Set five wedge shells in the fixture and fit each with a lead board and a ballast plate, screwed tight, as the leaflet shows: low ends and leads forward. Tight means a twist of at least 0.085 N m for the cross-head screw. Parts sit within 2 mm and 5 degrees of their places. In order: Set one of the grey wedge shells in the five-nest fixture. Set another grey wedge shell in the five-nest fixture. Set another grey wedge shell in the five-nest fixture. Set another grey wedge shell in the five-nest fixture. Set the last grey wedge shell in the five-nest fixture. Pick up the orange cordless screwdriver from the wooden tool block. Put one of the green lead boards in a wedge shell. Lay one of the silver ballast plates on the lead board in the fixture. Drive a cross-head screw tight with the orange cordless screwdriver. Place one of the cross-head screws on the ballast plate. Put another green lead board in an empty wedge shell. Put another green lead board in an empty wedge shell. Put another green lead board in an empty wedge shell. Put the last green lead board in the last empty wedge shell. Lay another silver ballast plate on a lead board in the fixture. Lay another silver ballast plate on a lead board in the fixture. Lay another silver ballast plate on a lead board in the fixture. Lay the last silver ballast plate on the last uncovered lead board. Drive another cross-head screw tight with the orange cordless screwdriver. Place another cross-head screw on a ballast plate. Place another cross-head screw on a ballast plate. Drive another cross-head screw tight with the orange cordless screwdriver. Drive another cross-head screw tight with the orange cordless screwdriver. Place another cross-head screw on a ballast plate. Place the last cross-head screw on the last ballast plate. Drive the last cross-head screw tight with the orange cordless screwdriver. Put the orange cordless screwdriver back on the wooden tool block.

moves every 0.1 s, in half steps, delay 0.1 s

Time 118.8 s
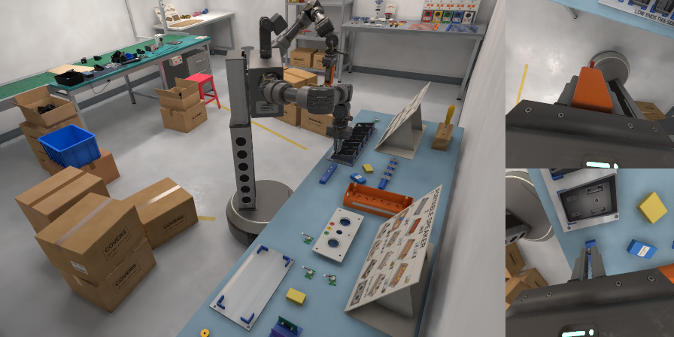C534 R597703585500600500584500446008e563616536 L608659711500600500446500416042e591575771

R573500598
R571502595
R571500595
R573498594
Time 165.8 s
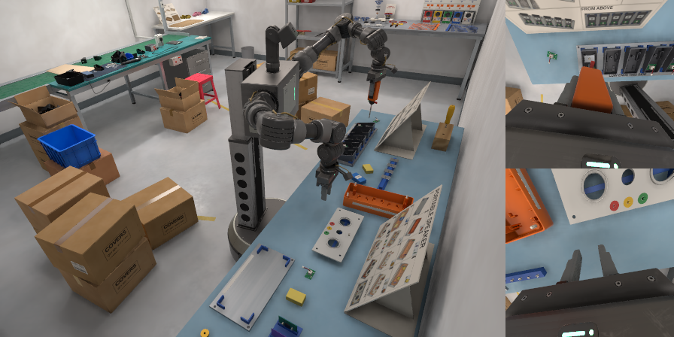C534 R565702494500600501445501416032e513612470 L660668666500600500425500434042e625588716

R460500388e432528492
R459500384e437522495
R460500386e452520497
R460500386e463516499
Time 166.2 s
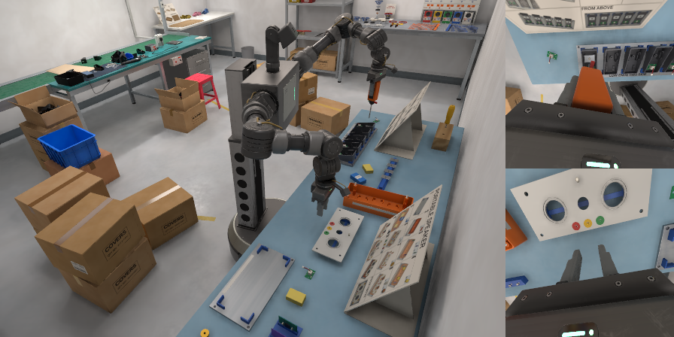C534 R557703473500600501445501416032e499617468 L660668666500600500425500434042e625588716

R460500386e477512499
R460500386e485508499
R462498386e500502500
R460500386
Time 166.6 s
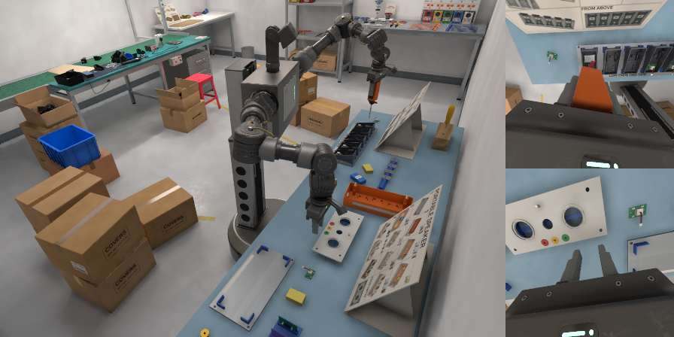C534 R549703451500600502445501416032e493620468 L660668666500600500425500434042e625588716

R463502390
R464512396
R477536421e538520495
R487560454e527540493
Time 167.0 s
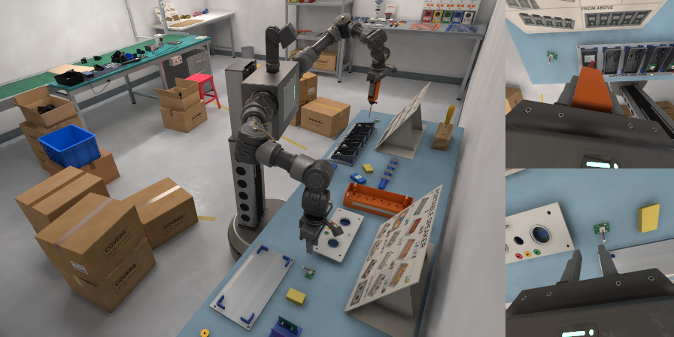C534 R541704430500600502445501416032e497620467 L660668666500600500425500434042e625588716

R497566480e515544494
R498556492e507538496
R501532498e500518498
hold
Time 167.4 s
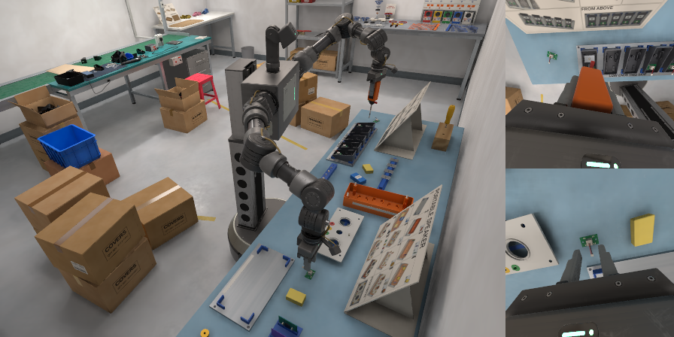C534 R539715424499600501445501416032e500627466 L660668666500600500425500434042e625588716

hold
hold
hold
R502510500
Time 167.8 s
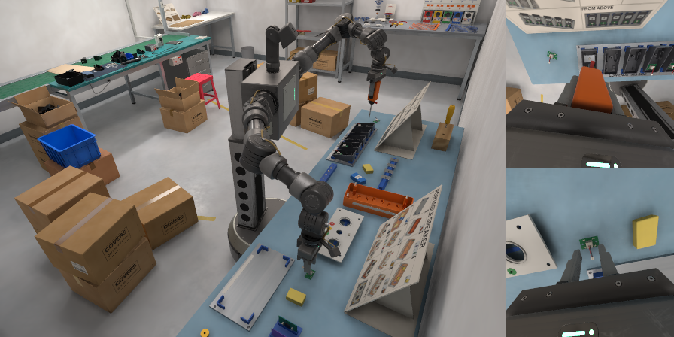C534 R539717424500600500445500416032e500628466 L660668666500600500425500434042e625588716

R504520499500502500500
R504526499
R502526500
R500522500
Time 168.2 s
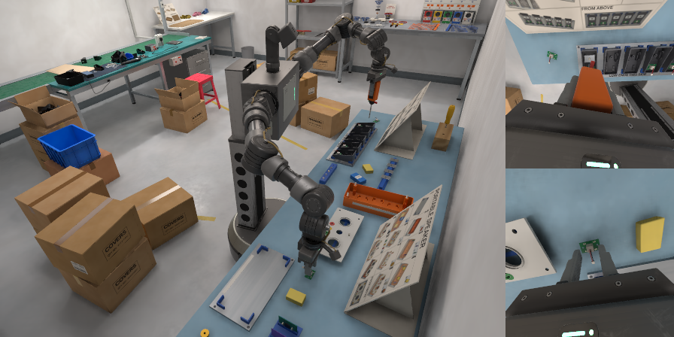C534 R540720423500600500444500417032e502629466 L660668666500600500425500434042e625588716

R498518500e497516497
R498512500
hold
R500502500
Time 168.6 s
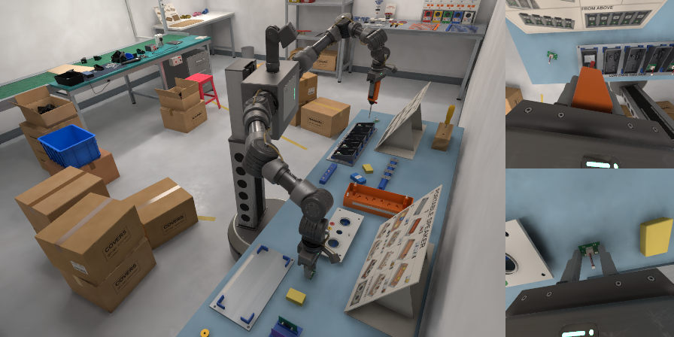C534 R540724423500600500444500417032e502632466 L660668666500600500425500434042e625588716

hold
R500500500500500500468
hold
hold
hold
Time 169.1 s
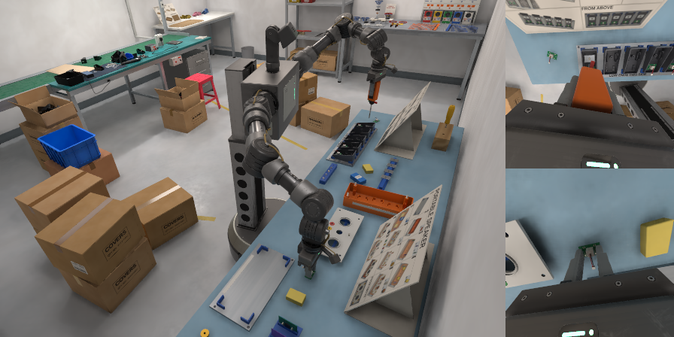C534 R540724423500600500444500417016e502632466 L660668666500600500425500434042e625588716

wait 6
R498500500
hold
hold
hold
R500480500
R500456500
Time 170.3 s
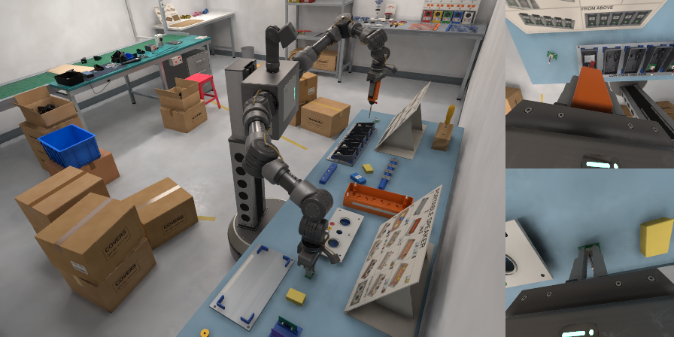C534 R540724423500600500444500417012e502632466 L660668666500600500425500434042e625588716

R500424502
R499408506500502500500
R505404528500510500500
R511418553500522500500
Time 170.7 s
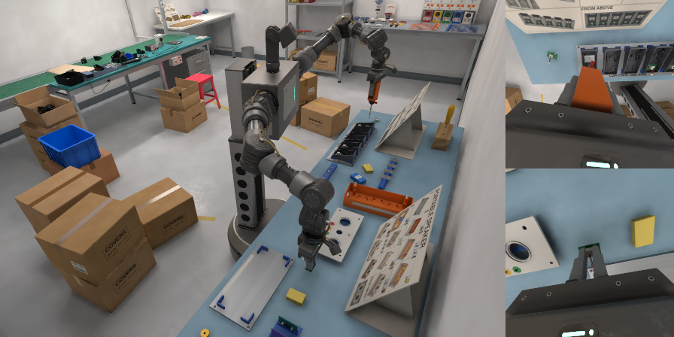C534 R540712424500600500444500417012e499628466 L660668666500600500425500434042e625588716

R520444580500534500500
R522468600500542500500
R525482611502546500500
R526484613502548500500
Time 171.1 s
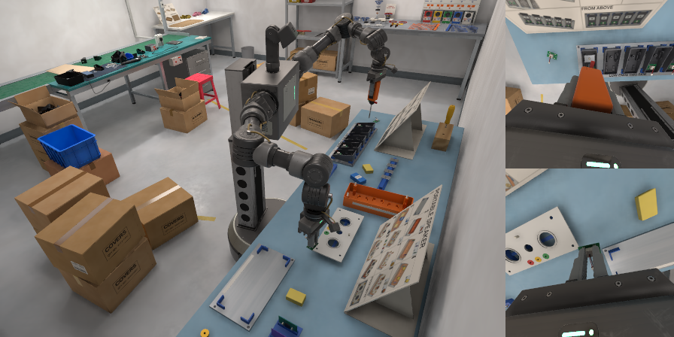C534 R543700437500600499429500430012e492622467 L660668666500600500425500434042e625588716

R525486611502548500500e495474505
R525486611502548500500e505474505
R528484613502548500500
R528484613504548499500
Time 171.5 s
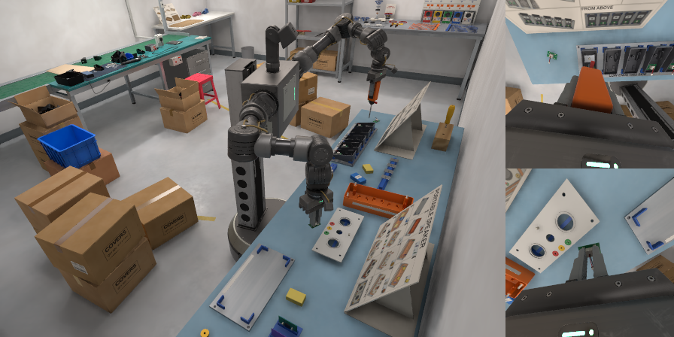C534 R548697458501600498411500455012e490618468 L660668666500600500425500434042e625588716

R526484613504548499500
R525484611502546500500
R525486611502546501500e555458507
R528486613502548501500e564452509
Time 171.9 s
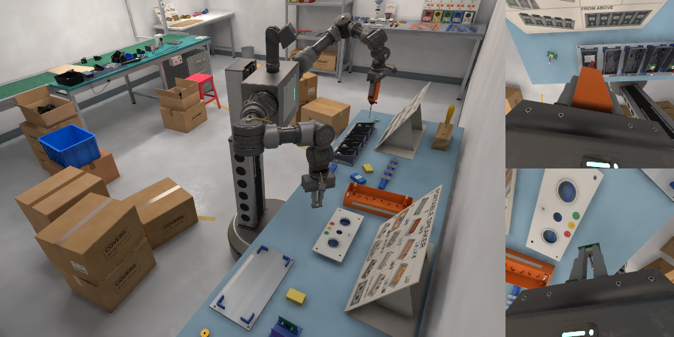C534 R553693479501600499401501485012e495613469 L660668666500600500425500434042e625588716

R527486611504546499500e567452514
R525486601502542500500
R518488582502534500500
R512492559502524501500
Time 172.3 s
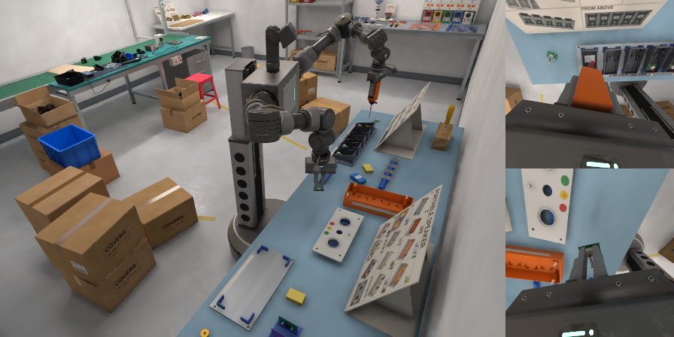C534 R558691499501600499401501515012e508604471 L660668666500600500425500434042e625588716

R506498533504514499500
R501500514
hold
hold
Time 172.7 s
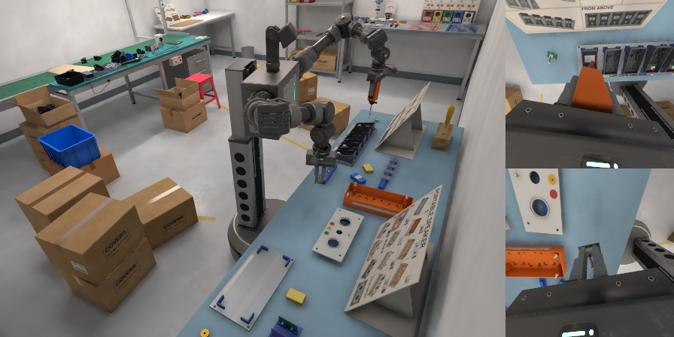C534 R560690507501600500403501526012e513601473 L660668666500600500425500434042e625588716

hold
B500500502
B500500507
B500500516
